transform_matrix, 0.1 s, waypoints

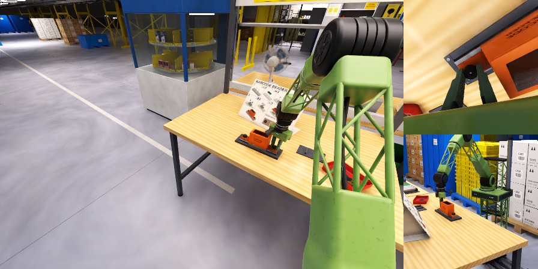R 873 97 36, 0 0 -100, 58 81 0, 25. Base. Camera 22 226 666, 76 29 -58, 35 -94 0
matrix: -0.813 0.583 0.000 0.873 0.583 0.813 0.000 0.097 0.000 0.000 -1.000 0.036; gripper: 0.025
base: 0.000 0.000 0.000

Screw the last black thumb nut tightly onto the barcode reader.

matrix: -0.295 0.956 0.001 0.872 0.956 0.295 0.000 0.097 -0.001 0.000 -1.000 0.037; gripper: 0.000
